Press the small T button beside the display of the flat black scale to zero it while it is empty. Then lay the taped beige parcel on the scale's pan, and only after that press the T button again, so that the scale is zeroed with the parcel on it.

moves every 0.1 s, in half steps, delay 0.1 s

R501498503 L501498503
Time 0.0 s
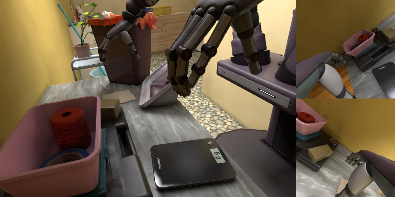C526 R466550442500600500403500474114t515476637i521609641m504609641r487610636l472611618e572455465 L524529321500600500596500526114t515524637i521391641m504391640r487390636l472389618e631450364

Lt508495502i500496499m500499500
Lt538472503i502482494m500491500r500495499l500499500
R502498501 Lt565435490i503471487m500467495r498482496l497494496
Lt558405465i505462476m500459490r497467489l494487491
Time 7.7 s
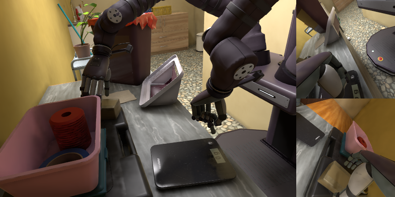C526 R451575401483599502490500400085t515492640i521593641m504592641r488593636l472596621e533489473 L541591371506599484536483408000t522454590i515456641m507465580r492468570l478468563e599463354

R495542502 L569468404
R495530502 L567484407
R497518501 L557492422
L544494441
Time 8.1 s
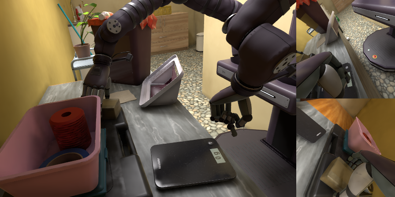C526 R450582401483599502490500400085t515492640i521593641m504592641r488593636l472596621e531493472 L551586356506599484536483408000t522454590i516457641m507465580r492468570l478468563e612459353

R502502501 L527496464
hold
hold
L503498499
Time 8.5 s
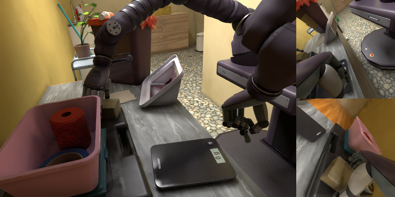C526 R449582401483599502490500400085t515492640i521593641m504592641r488593636l472596621e531494472 L556585350506599484536483408000t522454590i516457641m507465580r492468570l478468563e615458352

hold
hold
Rt500511500i500488500m500488500r500488500l500489500
hold
Rt500510500i500488500m500488500r500489500l500490499
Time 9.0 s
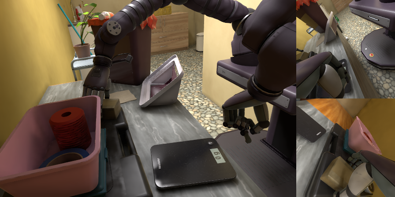C526 R450583401483599502490500400079t515495640i521589641m504589641r488590636l472592621e531494472 L556585350507599484536483408000t522454590i516457641m507465580r492468570l478468563e615458352

Rt500499500i500499500m500500499l500495500
Rt500508500i500498499m500500499r500499500l500497500
Rt500517500i500494499m500499499r500499500
Rt500522500i500491499m500495500
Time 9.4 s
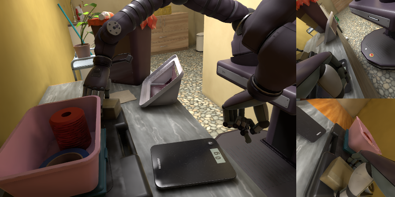C526 R450583401483599502490500400069t516498640i521582641m504583640r487581636l472582621e531494472 L556585350507599484536483408000t522454590i516457641m507465580r492468570l478468563e615458352

Rt500519500
R505488502t500521499i499487499m500492499r500497499l500499500
R510470502
R529452500500498500500t499521499
R556440497i500488498l500499500
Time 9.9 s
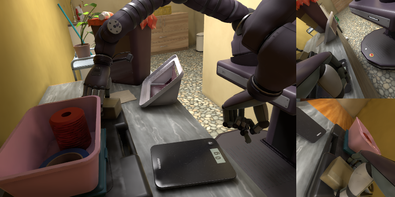C526 R450581401483599502490500400066t516500640i521582641m504582641r487582636l472581621e531493472 L556585350507599484536483408000t522454590i516457641m507465580r492468570l478468563e615458352

R588446489500496500500
R614462481500494500500
R627480467500492500500
R630492453500490500500
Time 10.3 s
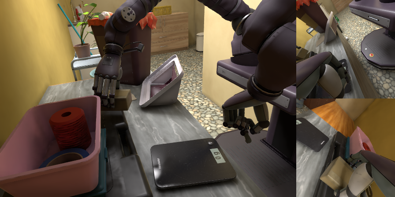C526 R464573399483598501493500400066t516500640i521582641m504582641r487582636l472581621e537481475 L556585350507599484536483408000t522454590i516457641m507465580r492468570l478468563e615458352

R627496436500490500500
R619496424500488500500
R612496412501488498500
R605498402501488498500
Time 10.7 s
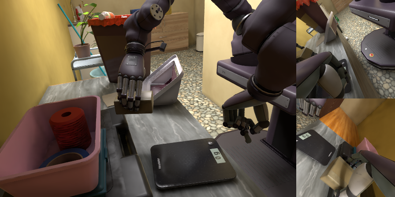C526 R484573388482598500499500400066t516500640i521582641m504582641r487582636l472581621e545472472 L556585350507599484536483408000t522454590i516457641m507465580r492468570l478468563e615458352

R600498398500488500500
R599500395500488500500
R598506397500490500500
R596518398500490500500
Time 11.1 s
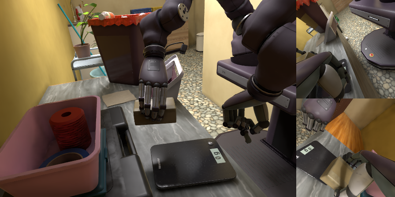C526 R500573372483599499505500400066t516500640i521582641m504582641r487582636l472581621e551471463 L556585350507599484536483408000t522454590i516457641m507465580r492468570l478468563e615458352

R586544409500490500500
R567574427t498521498r501498500
R548598451499494502500
R527608473
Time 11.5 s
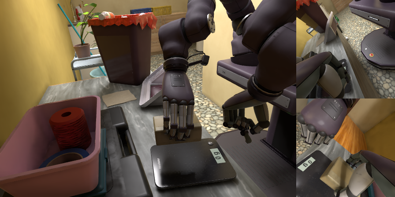C526 R513581357483599499510501401066t515500640i521582641m504582641r488582636l472581621e556474450 L556585350507599484536483408000t522454590i516457641m507465580r492468570l478468563e615458352

R514598489
R505578498
R502556501498500499500
R502534501
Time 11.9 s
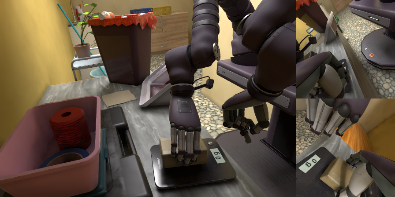C526 R515596355483598499511501401066t515501640i521582641m504582641r488582636l472581621e554482443 L556585350507599484536483408000t522454590i516457641m507465580r492468570l478468563e615458352

R501522503
R501512503
hold
hold
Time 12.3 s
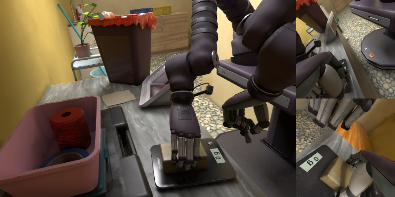C526 R515601355483599498511500401066t515501640i521582641m504582641r488582636l472581621e552485442 L556585350507599484536483408000t522454590i516457641m507465580r492468570l478468563e615458352

hold
R501502503t499511500i500494499m500496499r500499500
Rt501500500i500499500m500499500r500499500l500499500
Rt500498500i500502500m500502500r500502500l500502500
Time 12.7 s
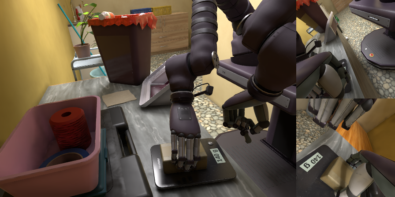C526 R515601355483599498511500401067t515500640i521582641m504582640r488582636l472581621e552485442 L556585350507599484536483408000t522454590i516457641m507465580r492468570l478468563e615458352

Rt500496500i500504500m500504500r500505500l500505500
Rt500491500i500510500m500510500r500511500l500513500
Ri500508500r500508500
Rt500497500i500504500m500505500
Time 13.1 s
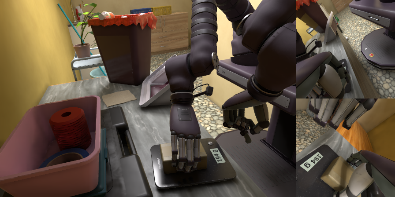C526 R515601355483599498511500401083t515492640i521590641m504590641r488591636l472592621e552485442 L556585350507599484536483408000t522454590i516457641m507465580r492468570l478468563e615458352

Rl500502500
R502486501
R502466501
R502440501m500499500
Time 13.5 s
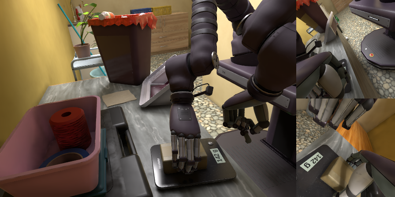C526 R515600355483599498511500401086t516491640i521592641m504593641r488592636l472595621e552485442 L556585350507599484536483408000t522454590i516457641m507465580r492468570l478468563e615458352

R501416503
R497398507 L494500513
R492386514 L480504530
R478388530e517448545 L462508555
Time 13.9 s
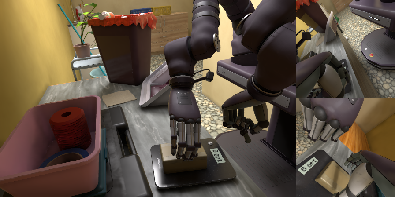C526 R515587355483599498511500401085t516491640i521592641m504592641r488592636l472595621e554479445 L555585350507599484536483408000t522454590i516457641m507465580r492468570l478468563e615458352

R458400549e503456556 L448514578
R445422565e489468563 L438522591
R440446572 L435534598499500502500
R444466567 L440546590
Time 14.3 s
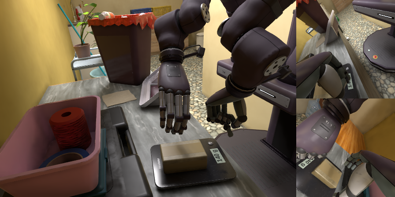C526 R508572362483598498511500401085t516491640i521592641m504592641r488592636l472595621e556471454 L547588362507598484536483408000t522454590i516457641m507465580r492468570l478468563e609460353

R453478556 L453558571
R467484540 L468562547499500502500
L483558528
L494544513
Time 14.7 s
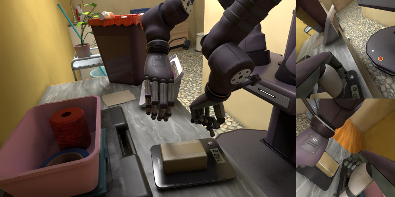C526 R501569371483599498511500401085t516491640i521592641m504592641r488592636l472595621e552470462 L539598373507598484536482408000t522454590i516457641m507465580r492468570l478468563e597464354

L499524506
hold
hold
hold
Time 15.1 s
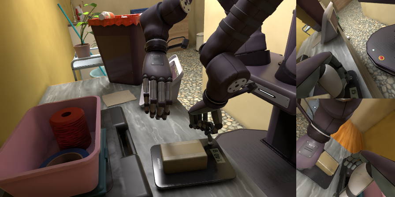C526 R501568371483599498511500401085t516491640i521592641m504592641r488592636l472595621e552470463 L539602374506598484536483408000t522454590i516457641m507465580r492468570l478468563e592468353

L502500501
L502504501
L502508501
L501512503
L499512502
R501498503 L500514500
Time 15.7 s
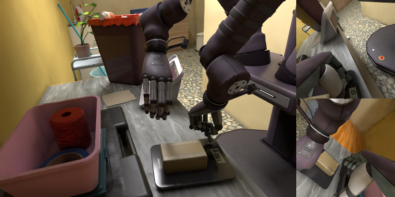C526 R501568371483599498511500401085t516491640i521592641m504592641r488592636l472595621e552470463 L539603374506598484536483408000t522454590i516457641m507465580r492468570l478468563e592468352

L502514501
L502498501
hold
R502498501
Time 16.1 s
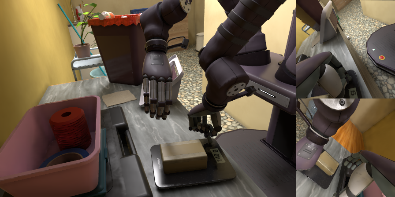C526 R501568371483599498511500401085t516491640i521592641m504592641r488592636l472595621e552470463 L538605374506598484536483408000t522454590i516460639m507465580r492468570l478468563e591469352

Li499497502
Li499497502
hold
L502498501i499496502
L502480501
L502454501
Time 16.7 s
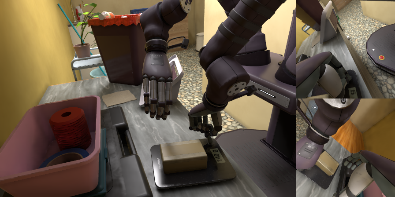C526 R501568371483599498511500401085t516491640i521592641m504592641r488592636l472595621e552470463 L539604374506598484536483408000t522454590i516459641m507465580r492468570l478468563e591469352

L505424498
L509400489i500500499
L520390474i500501499
L532390457i500502499
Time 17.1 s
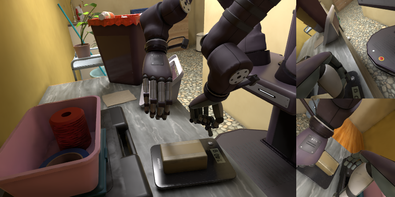C526 R501568371483599498511500401085t516491640i521592641m504592641r488592636l472595621e552470463 L539594373506598484536483408000t522454590i515456642m507465580r492468570l478468563e598463354

L541402448
L543416443
L539434447
L532450457
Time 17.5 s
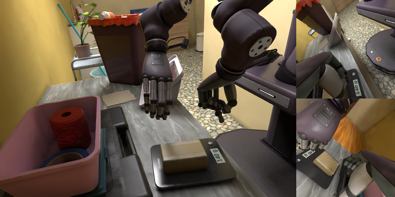C526 R501568371483599498511500401085t516491640i521592641m504592641r488592636l472595621e552470463 L545578365505599484536483408000t522454590i515457641m507465580r492468570l478468563e613456357

L521468472
hold
hold
hold
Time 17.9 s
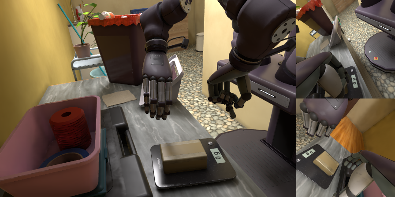C526 R501568371483599498511500401085t516491640i521592641m504592641r488592636l472595621e552470463 L549572359506599484536483408000t522454590i515457641m507465580r492468570l478468563e619454359

hold
hold
hold
hold
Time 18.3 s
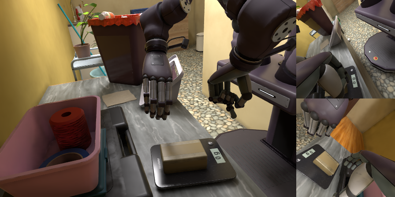C526 R501568371483599498511500401085t516491640i521592641m504592641r488592636l472595621e552470463 L549572359506598484536483408000t522454590i515457641m507465580r492468570l478468563e619454359

hold
hold
hold
hold
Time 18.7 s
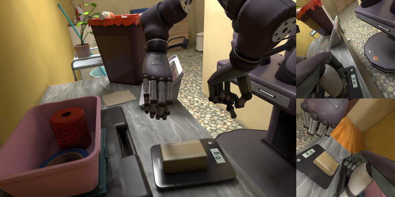C526 R501568371483599498511500401085t516491640i521592641m504592641r488592636l472595621e552470463 L549572359506598484536483408000t522454590i515457641m507465580r492468570l478468563e619454359

done
